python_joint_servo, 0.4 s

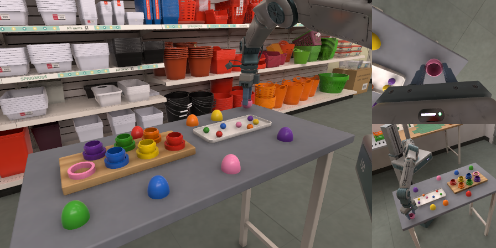R joints 35 69 -35 54 36 66 -66, 504 -524 41, 0 -1 -100, 0 -100 1, 43. Torso joints 535. Base. Camera 291 424 304, 44 -82 -36, -89 -46 -4
arm.servo_j([0.617, 1.196, -0.609, 0.938, 0.620, 1.154, -1.144])
arm.gripper.move(0.043)
torso.move(0.535)
base.move(0.000, 0.000, 0.000)

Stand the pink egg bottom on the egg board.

arm.servo_j([0.520, 1.070, -0.658, 1.051, 0.613, 1.193, -1.127])
arm.gripper.move(0.041)
